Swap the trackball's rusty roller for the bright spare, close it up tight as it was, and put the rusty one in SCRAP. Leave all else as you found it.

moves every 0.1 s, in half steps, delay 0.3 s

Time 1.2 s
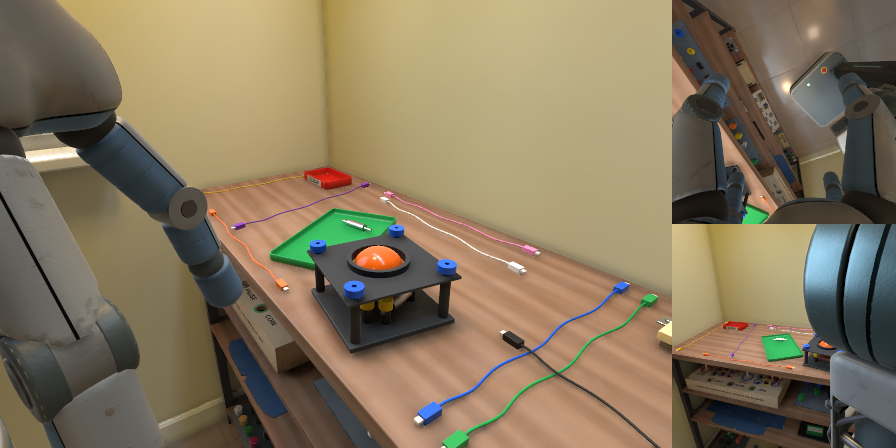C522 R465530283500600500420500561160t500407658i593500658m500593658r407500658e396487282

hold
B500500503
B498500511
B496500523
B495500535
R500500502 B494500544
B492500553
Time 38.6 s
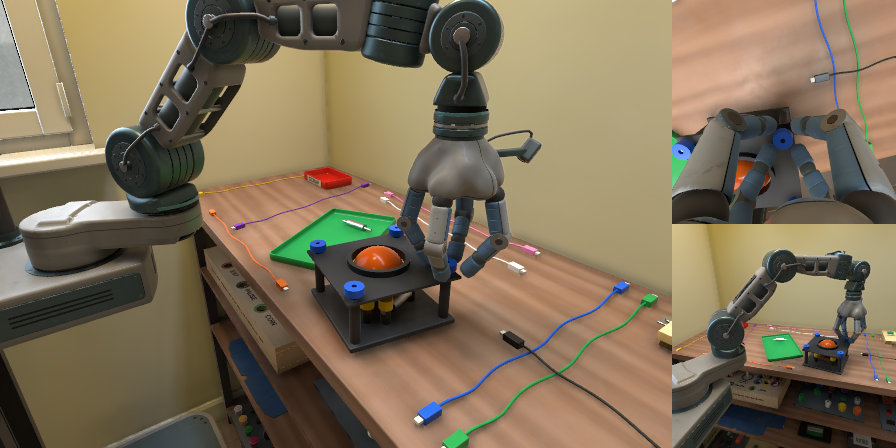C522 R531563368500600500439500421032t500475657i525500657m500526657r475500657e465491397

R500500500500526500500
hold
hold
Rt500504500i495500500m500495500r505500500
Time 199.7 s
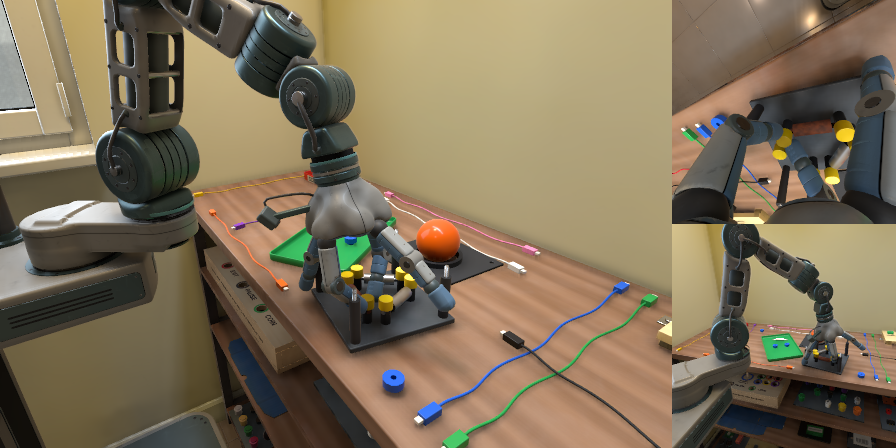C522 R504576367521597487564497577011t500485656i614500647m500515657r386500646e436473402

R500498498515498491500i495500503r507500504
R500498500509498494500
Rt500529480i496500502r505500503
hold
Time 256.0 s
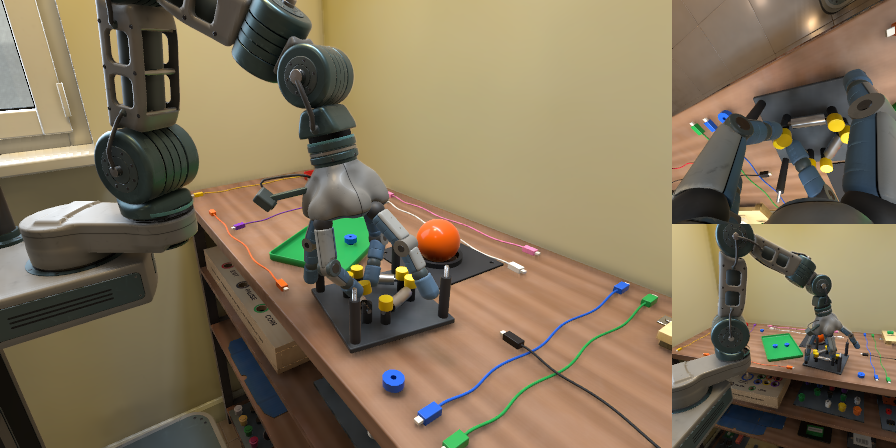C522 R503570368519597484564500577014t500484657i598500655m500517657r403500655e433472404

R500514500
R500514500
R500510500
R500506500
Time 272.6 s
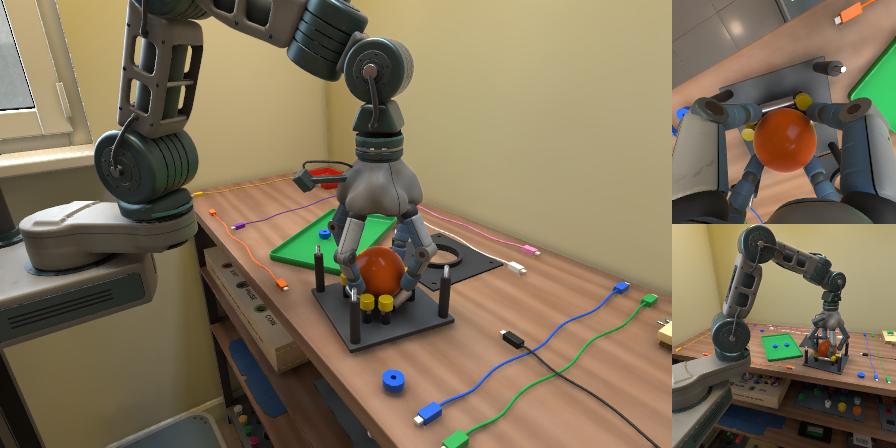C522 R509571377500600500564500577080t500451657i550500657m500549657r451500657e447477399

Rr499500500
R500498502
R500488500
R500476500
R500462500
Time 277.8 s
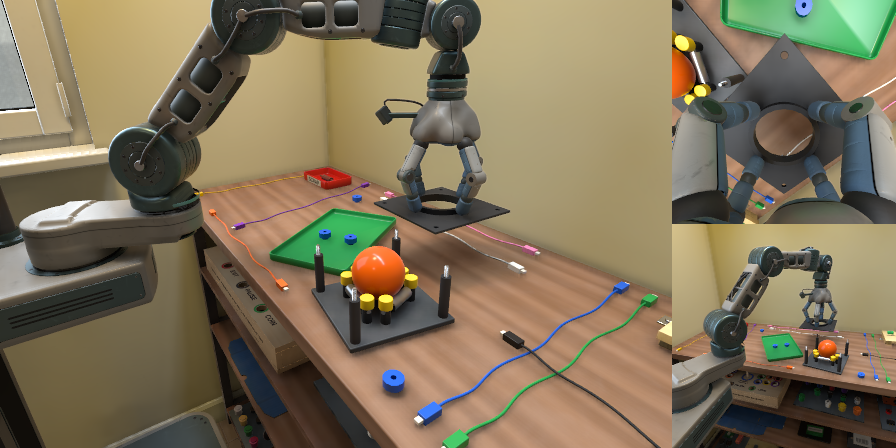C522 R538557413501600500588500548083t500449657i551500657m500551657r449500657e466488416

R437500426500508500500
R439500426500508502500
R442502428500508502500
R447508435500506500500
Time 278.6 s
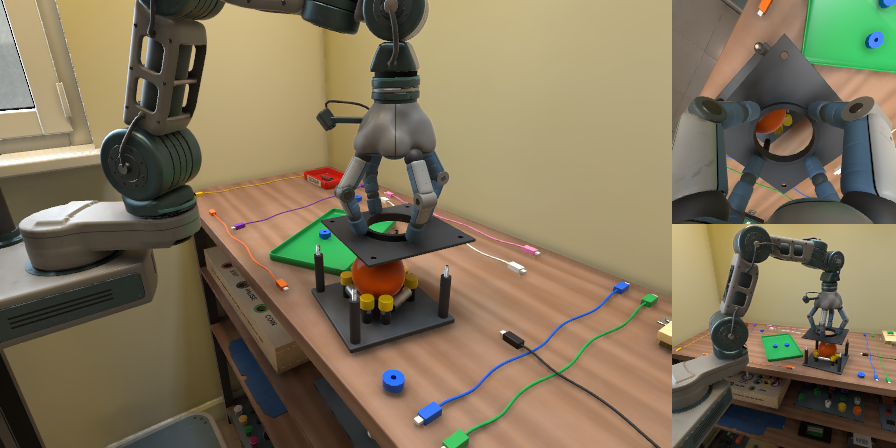C522 R514555383501600500592499539083t500449657i551500657m500551657r449500657e447476405

hold
hold
hold
R500500500
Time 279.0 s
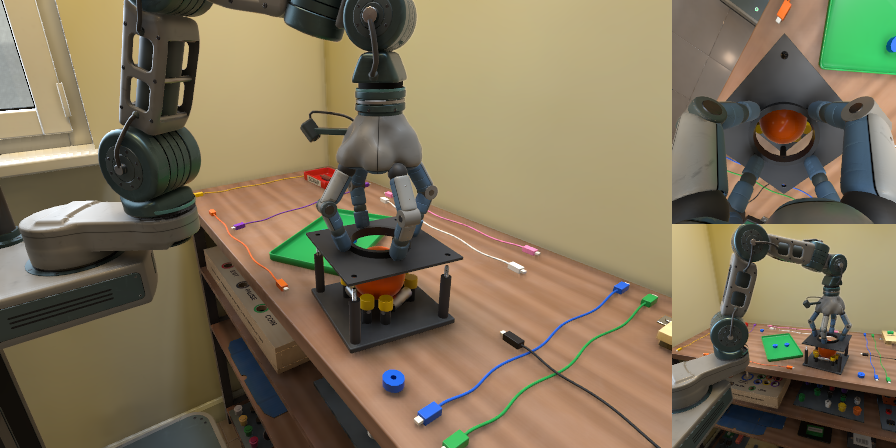C522 R509558378500600500593500537083t500449657i551500657m500551657r449500657e444475402

R500502500
R500508500
R500512500
R500516500
R500518500
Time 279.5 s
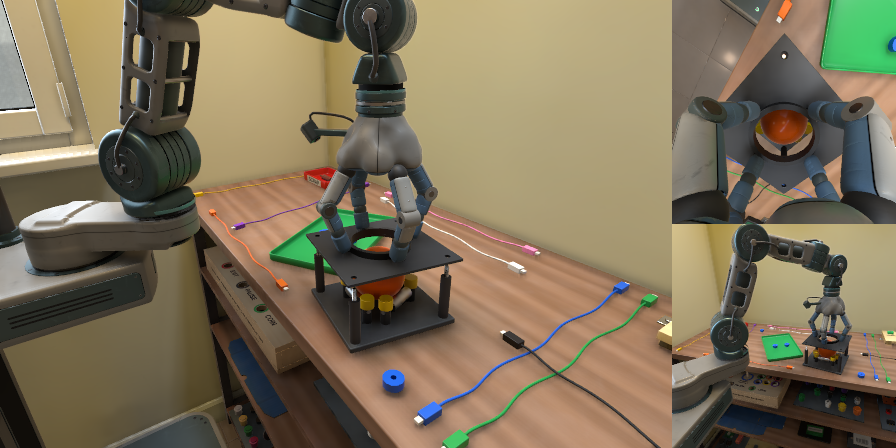C522 R509558377500600500593500537083t500449657i551500657m500551657r449500657e444475402

R500518500
R500516500
R500514500
R500510500
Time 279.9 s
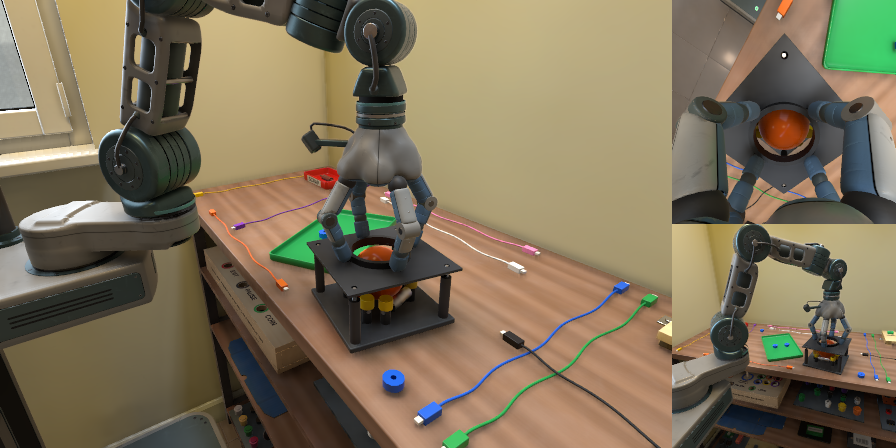C522 R509562377500600500593500537083t500449657i551500657m500551657r449500657e445476402

hold
hold
hold
Rt500503499i494500499m500494499r506500499
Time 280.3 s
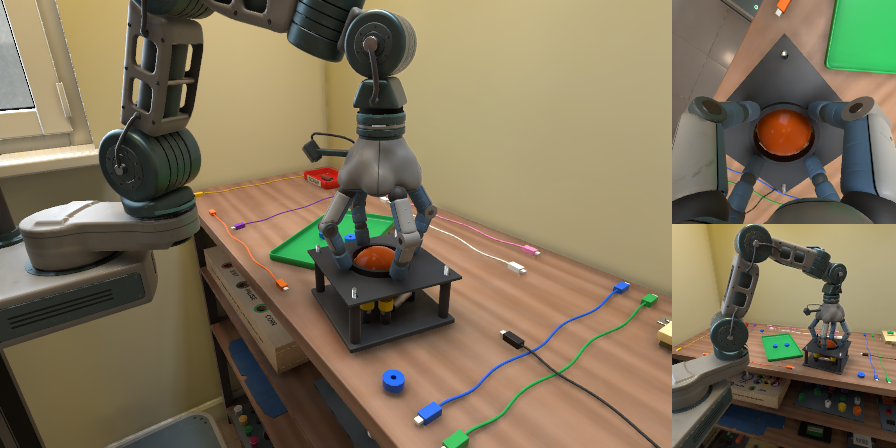C522 R509565377500600500593500537083t500449657i551500657m500551657r449500657e446476402

Rt500501500i499500500m500501500r499500500
Rt500498500i502500500m500502500r498500500
R500500500t500496500i504500500m500504500r496500500
Rt500491500i509500500m500508500r491500500
Rr492500500
Rt500496500i505500500r495500500
hold
R500494500
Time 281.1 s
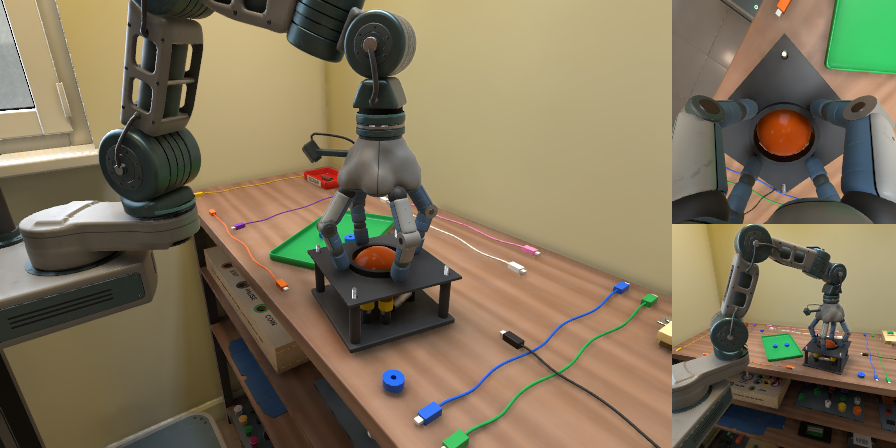C522 R509565377500600500593500537093t500444657i556500657m500556657r444500657e446476402

R500484500
R499472496500496500500
R500458490500492500500
R499460484500488500500
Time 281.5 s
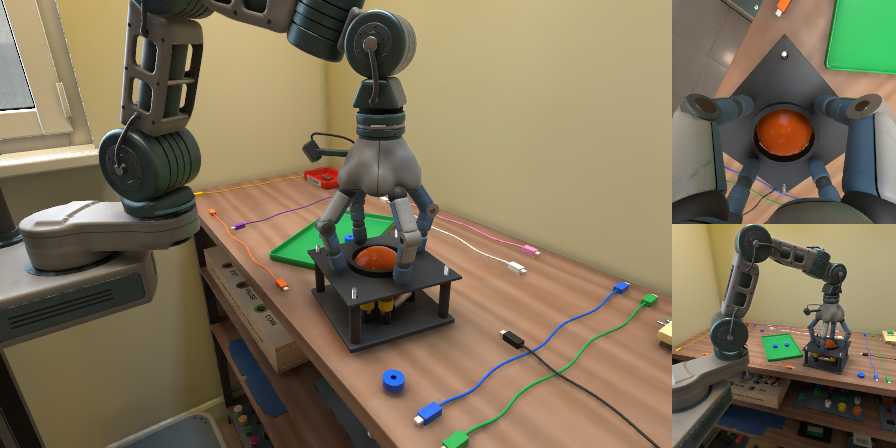C522 R509564377500600500593500537101t500440657i560500657m500560657r440500657e446476402

R499478482500488500500
R499492486500490500500
hold
R502500498
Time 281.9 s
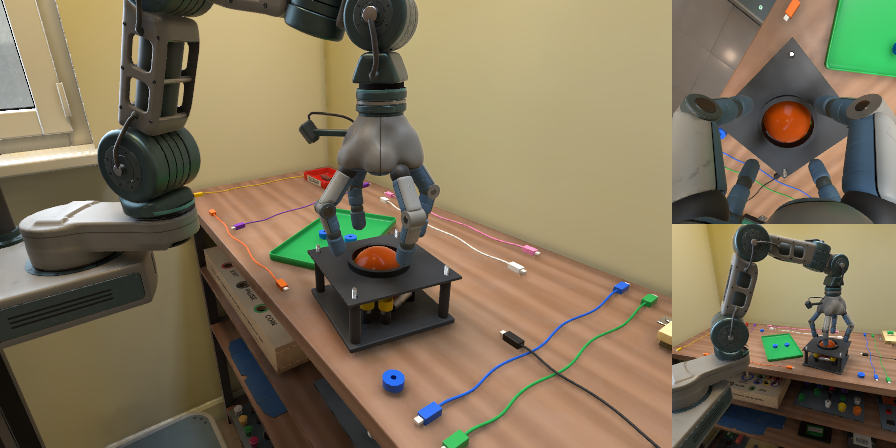C522 R509557375500600500591500541101t500440657i560500657m500560657r440500657e444475401

hold
hold
R499498492500494500500t500512500i488500500m500488500r512500500
R499498482500486500500
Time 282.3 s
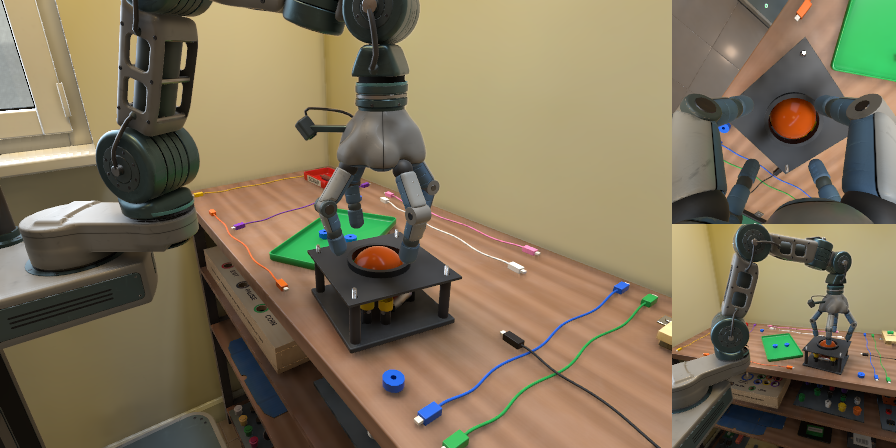C522 R509556374500600500589500546101t500440657i560500657m500560657r440500657e444476400

R502500465500476500500t500512500i488500500m500488500r512500500
R503502449500464500500t500512500i488500500m500488500r512500500
R501504429500450500500t500511500i488500500m500488500r512500500
R498510415502440500500t500511500i488500500m500488500r512500500
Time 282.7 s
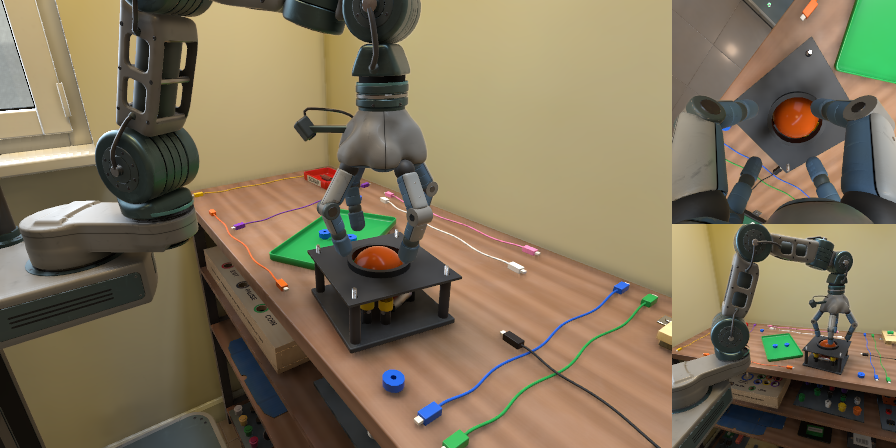C522 R509556372500600500587500550085t500449657i553500657m500552657r448500658e444476399

R501516406502434500500t500511500i488500500m500488500r512500500
R501524406500434500500t500502499i497500499m500497499r504500499
R501540418498442498500t500505499i492500498m500492498r509500498
R500556437500454498500t500501500i498500500m500499500r502500500
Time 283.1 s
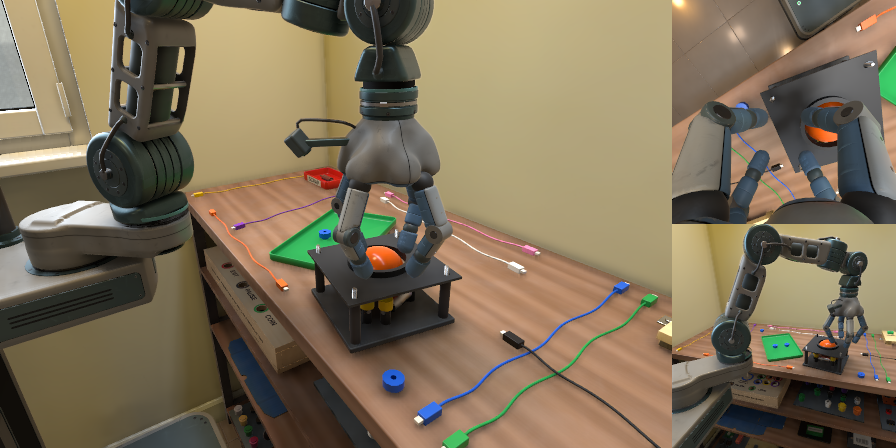C522 R509557358500600500565500576057t500463657i539500657m500539657r461500658e447478390

R499564464500474498500t500504500i494500499m500494499r506500499
R500564488t500501501i499500501m500499501r500500501
R500548502t500501500i498500500m500498500r503500500
R500530502498500500500t500499501i502500501m500502501r498500501
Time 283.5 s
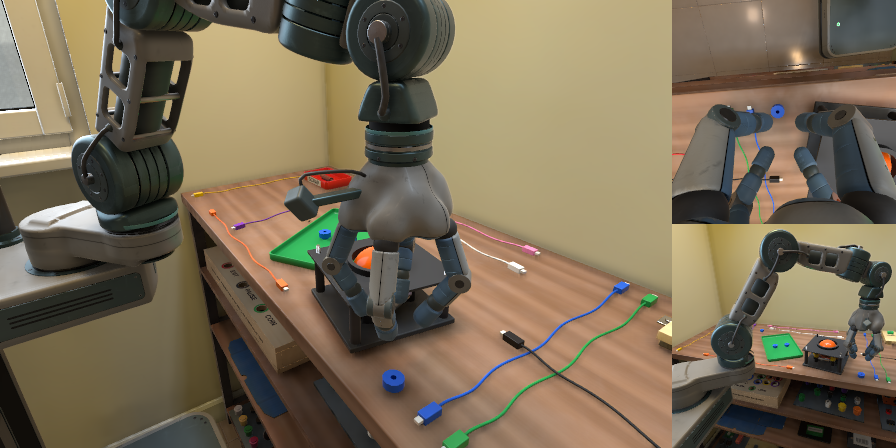C522 R509565341500600501528500596043t500469657i531500656m500531656r470500657e450482377

R500514500i501500501m500501501
hold
Rt500501500r499500500
hold
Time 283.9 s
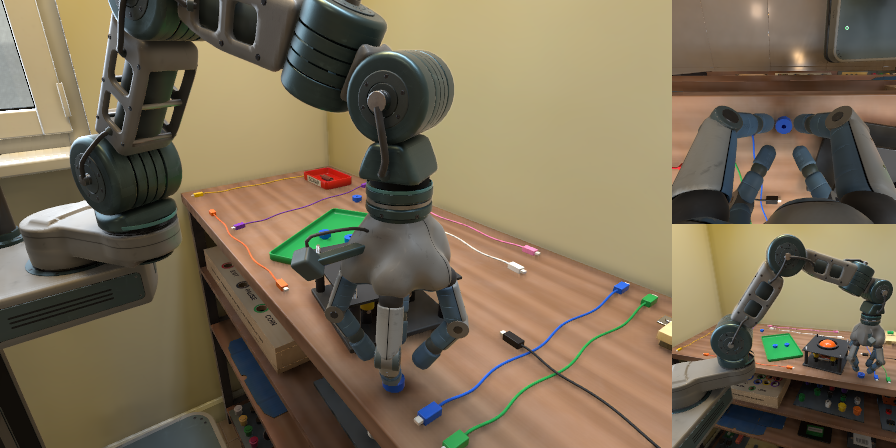C522 R510575339500600500524500597040t500470657i529500657m500529657r472500657e453485375

hold
R500506500
R500514500
R500524500
R500530502
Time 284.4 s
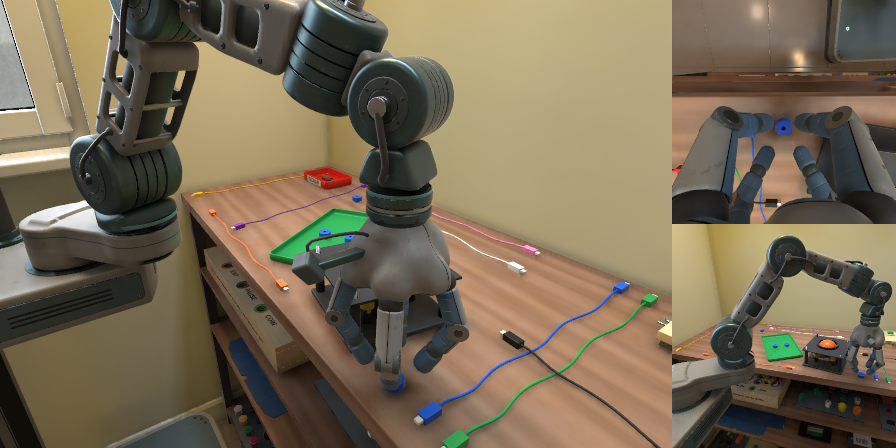C522 R510576339500600500524500597041t500470658i530500658m500530658r470500657e453485375

R502528502
R500520500
R500510500
hold
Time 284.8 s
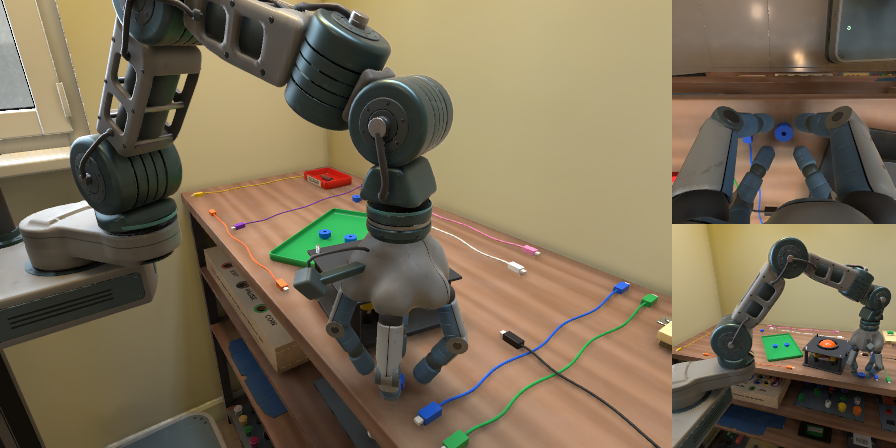C522 R510580339500600500524500597041t500470658i530500658m500530658r470500657e454486374

R500500500
hold
Rt500505500i494500500m500495500r505500500
hold
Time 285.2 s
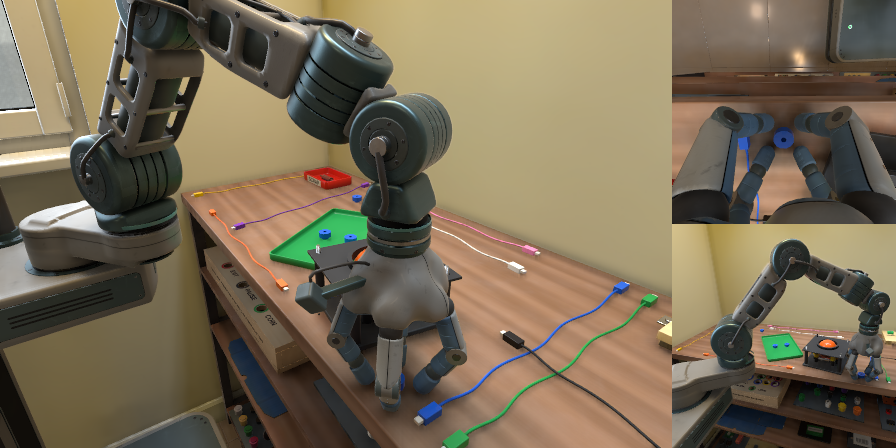C522 R510583339500600500524500597041t500470658i530500658m500530658r470500657e455487374

Rt500506500i494500500m500494500r505500500
Rt500506500i494500500m500494500r505500500
Rt500506500i494500500m500495500r505500500
Rt500506500i494500500m500494500r505500500
Rt500506500i494500500m500494500r505500500
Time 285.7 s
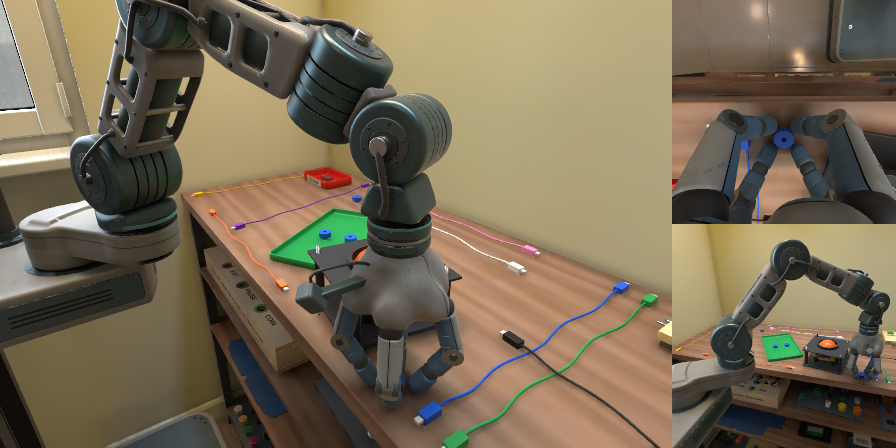C522 R510583339500600500524500597031t500475658i525500658m500526658r474500657e455487374

Rt500501499i499500499m500499499r505500500
Rt500503498i495500498m500495498r503500499
Rt500507496i489500494m500489494r508500495
Rt500510495i485500493m500485493r513500493
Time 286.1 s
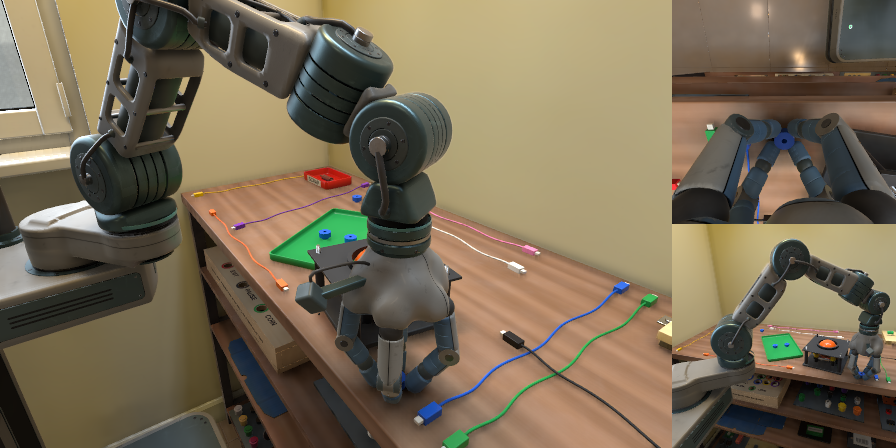C522 R510583339500600500524500597020t500482659i519500659m500521659r480500658e455487374

Rt500508497i488500495m500488495r510500495
R500498500i489500495m500488495
R500488500
R500474502
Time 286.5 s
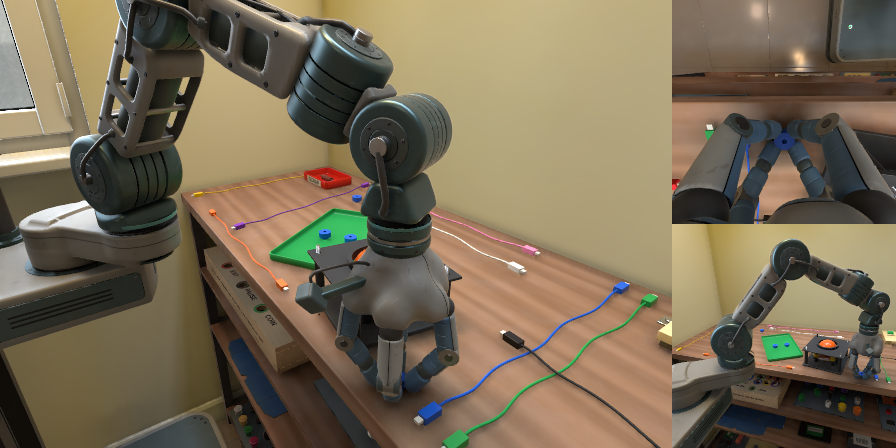C522 R510583339500600500524500597018t500483657i518500657m500520658r481500657e455487374

R503452506500494500500
R509434515500484500500
R522422532500464500500
R536422550500446500500t500509496i487500494m500486494r511500495
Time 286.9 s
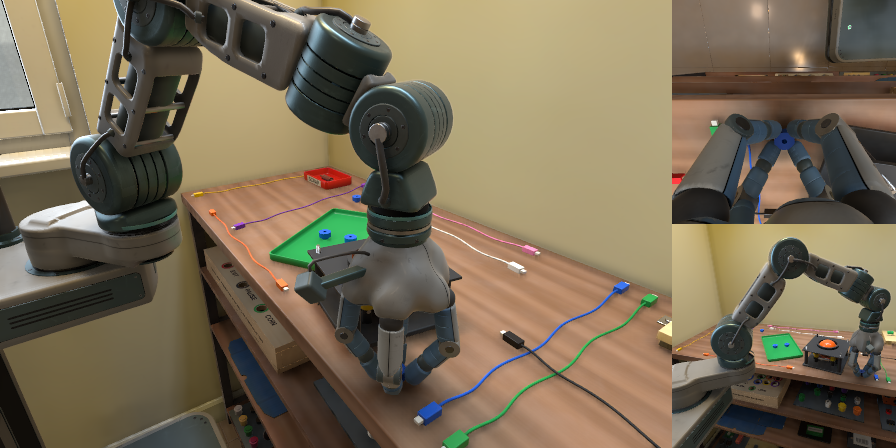C522 R510580339500600500524500597018t500483658i518500658m500520658r481500657e454486374

R546434563500432500500i486500493m500485493r513500494
R547452566500428502500t500510495i484500492m500483492r514500493
R549468568500426502500
R549480568502426500500
